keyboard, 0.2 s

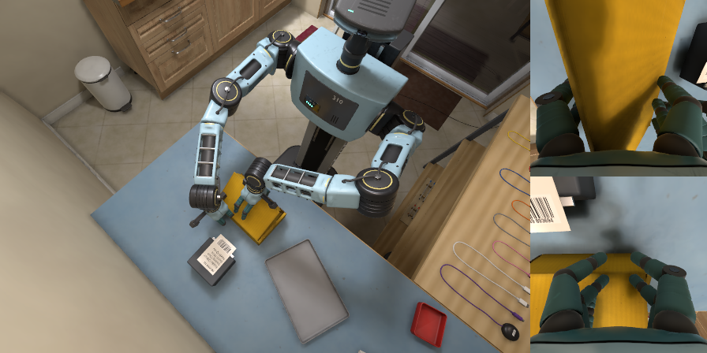R -133 873 217, 5 100 6, -73 0 68, 30, tips 19 -23 131, 19 23 131, -19 23 131, -19 -22 131. L -20 866 250, -12 99 -12, -67 -17 -72, 99, tips 19 58 131, 19 -57 132, -19 -57 131, -19 59 131. Base. Camera 963, 3 93 38, 100 -3 0

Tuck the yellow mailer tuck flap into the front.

R> f1 ring 0 -1 -1 L> f1 i2 l1 x13
